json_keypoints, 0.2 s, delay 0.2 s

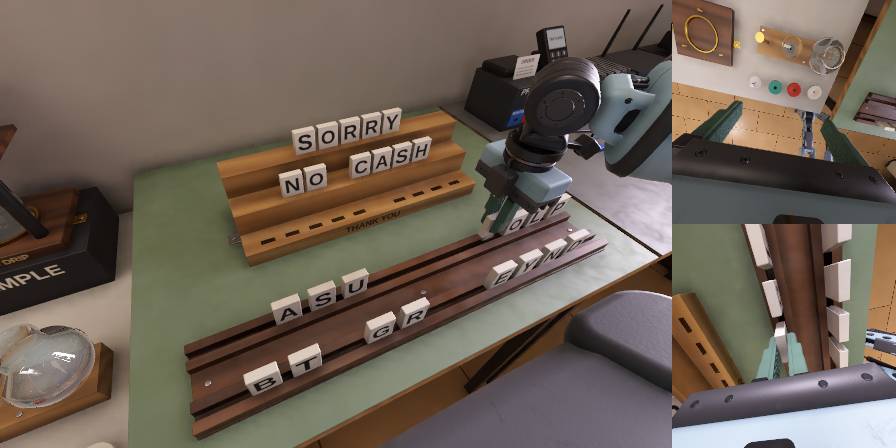R 413 -417 928, 1 0 -100, -100 1 -1, 11. L 403 381 1117, 0 0 -100, 0 -100 0, 110. Base. Head -24 46. Camera 195 -33 1291, 63 -28 -72, -41 -91 0
{"right": {"points": [412.4, -417.1, 1047.6, 428.7, -416.9, 927.7, 397.4, -416.6, 927.5]}, "left": {"points": [402.6, 380.7, 1236.9, 402.6, 315.8, 1116.9, 402.5, 445.8, 1117.0]}, "base": [0.0, 0.0, 0.000], "head": [-0.420, 0.804]}

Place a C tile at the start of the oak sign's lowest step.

{"right": {"points": [443.3, -343.8, 1084.7, 453.7, -343.4, 964.8, 433.4, -343.2, 964.7]}, "left": {"points": [402.3, 381.1, 1237.1, 402.4, 316.2, 1117.1, 402.3, 446.2, 1117.1]}, "base": [-0.1, 0.0, 0.000]}
